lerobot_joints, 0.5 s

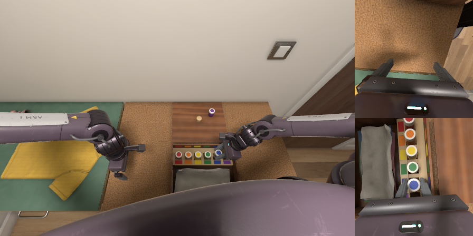R joints 58 70 -112 101 -25 2 35, 347 -267 63, 9 41 -91, 97 -22 0, 31. L joints 89 32 -126 109 -55 -13 60, 371 139 137, 0 0 -100, -97 23 0, 110. Torso joints 883. Base. Camera 124 -18 800, 53 -12 -84, -23 -97 0
{"right_j1.pos": 58.5, "right_j2.pos": 70.3, "right_j3.pos": -111.6, "right_j4.pos": 100.7, "right_j5.pos": -25.3, "right_j6.pos": 2.0, "right_j7.pos": 34.6, "right_grip.pos": 28, "left_j1.pos": 88.5, "left_j2.pos": 32.5, "left_j3.pos": -126.3, "left_j4.pos": 109.2, "left_j5.pos": -54.7, "left_j6.pos": -12.7, "left_j7.pos": 59.7, "left_grip.pos": 100, "t1.pos": 882.8, "forward.pos": 0.0, "left.pos": 0.0, "turn_left.pos": 0.0}

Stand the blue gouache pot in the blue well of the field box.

{"right_j1.pos": 57.9, "right_j2.pos": 69.6, "right_j3.pos": -111.6, "right_j4.pos": 99.8, "right_j5.pos": -24.6, "right_j6.pos": 2.0, "right_j7.pos": 34.5, "right_grip.pos": 26, "left_j1.pos": 88.5, "left_j2.pos": 32.5, "left_j3.pos": -126.3, "left_j4.pos": 109.2, "left_j5.pos": -54.7, "left_j6.pos": -12.7, "left_j7.pos": 59.7, "left_grip.pos": 100, "t1.pos": 882.8, "forward.pos": 0.0, "left.pos": 0.1, "turn_left.pos": 0.0}
